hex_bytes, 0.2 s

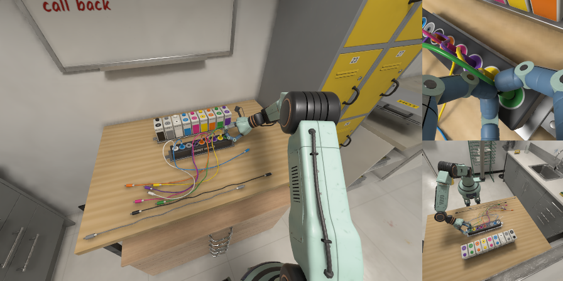R 74 565 637, -79 60 15, 61 71 36, 2, tips 0 -4 132, 14 3 132, -9 2 131. Base. Camera 647, 0 70 72, 100 0 0

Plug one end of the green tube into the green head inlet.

7F483082F800800800EA4800800800800800800800800800800800800
